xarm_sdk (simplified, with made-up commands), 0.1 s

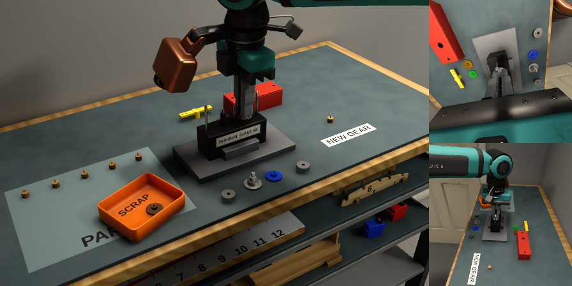R 636 387 98, 0 0 -100, -100 -4 0, 7. Camera 6 755 520, 74 -36 -56, -45 -89 -2
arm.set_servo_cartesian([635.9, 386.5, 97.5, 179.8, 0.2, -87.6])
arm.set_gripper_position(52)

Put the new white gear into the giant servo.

arm.set_servo_cartesian([635.9, 385.4, 97.0, 179.7, 0.1, -87.6])
arm.set_gripper_position(168)
